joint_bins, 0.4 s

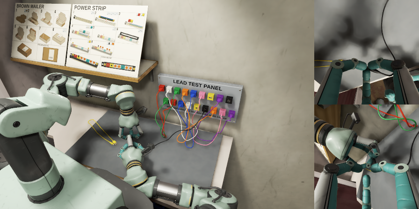R joints 57 14 -96 126 -2 -77 -80, 423 168 142, 67 73 -11, -7 -9 -99, 22, tips 0 -19 132, 16 9 133, -17 10 133. L joints 101 42 -106 109 -116 95 -39, 479 211 108, 2 2 -100, 24 -97 -1, 6, tips 0 12 132, 8 -4 131, -10 -6 132. Torso joints 325. Base. Camera -53 -350 799, 66 50 -56, 57 -82 -6

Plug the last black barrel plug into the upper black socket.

141 126 123 101 123 170 128 38 128 128 128 128 128 128 128 128 128 128 128 128 129 128 128 128 0 128 128 128 130 127 129 128 128 128 128 128 128 128
